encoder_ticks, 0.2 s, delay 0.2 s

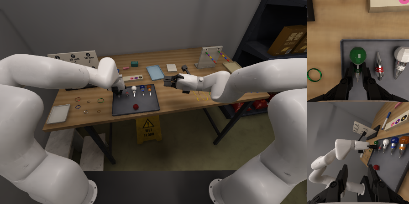R joints 29 7 -28 129 99 83 -67, 534 -83 182, 17 98 -4, 36 -10 -93, 47. L joints 15 10 -3 121 -10 33 28, 600 227 42, 28 4 -96, 14 -99 0, 19. Camera -24 0 644, 66 0 -75, -1 -100 0
2379,2124,1732,3517,3172,2987,1283,47,2222,2161,2012,3429,1938,2428,2365,19

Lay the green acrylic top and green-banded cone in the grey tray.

2372,2125,1738,3516,3170,2986,922,47,2223,2170,2011,3437,1934,2410,2372,0
